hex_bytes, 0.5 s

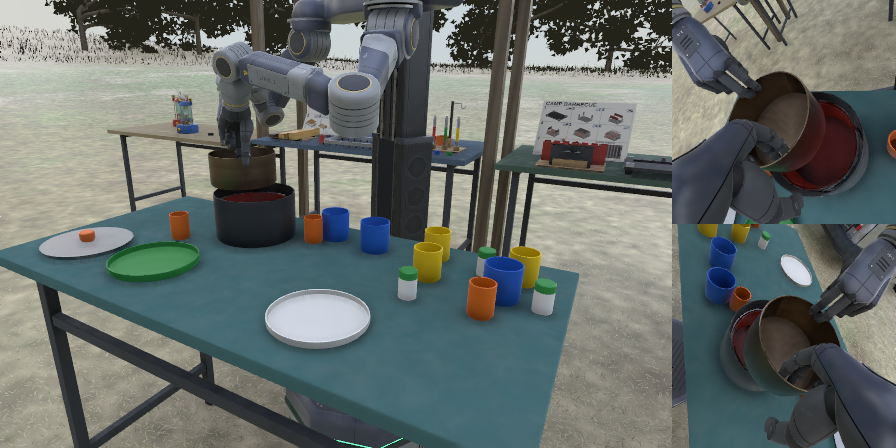R -273 210 1300, -4 99 15, 26 15 -95, 44, tips 15 19 124, 24 78 126, 7 78 126, -10 40 66, -22 39 60. L -218 209 1090, 3 99 -15, 25 -15 -96, 44, tips 15 -19 124, 24 -78 126, 6 -78 126, -10 -40 66, -21 -39 60. Base. Camera 426, 0 32 95, 100 0 0

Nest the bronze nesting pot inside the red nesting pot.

91B96F7C6800800800B438008008007FA7E27F27F47E77F2800800800800800800923963840800800800B608008008008068267EF8008287E5800800800800800800800800800
